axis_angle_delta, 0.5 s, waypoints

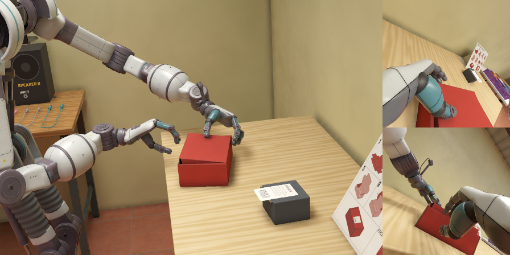R 524 44 83, 78 -7 -62, 62 -5 79, 36, tips 21 30 153, 30 86 155, 6 87 155. L 710 59 97, -16 -92 -36, -98 9 20, 83, tips 22 -7 153, 29 -110 155, 5 -111 154. Base. Camera 748 -1777 823, -7 93 -35, 100 5 -8

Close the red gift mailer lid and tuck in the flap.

right position: -0.7 0.1 2.5; rotation: -0.83 0.14 -0.55 0.1; gripper: 3.6; thumb: 0.0 0.0 0.0; index: 0.0 -0.1 0.0; middle: 0.0 0.0 0.0
left position: 0.0 0.1 -0.6; rotation: -0.12 -0.99 0.01 4.9; gripper: 8.4; thumb: -0.6 0.0 0.0; index: 0.0 0.0 0.0; middle: 0.0 0.0 0.0
base: 0.0 0.0 0.0
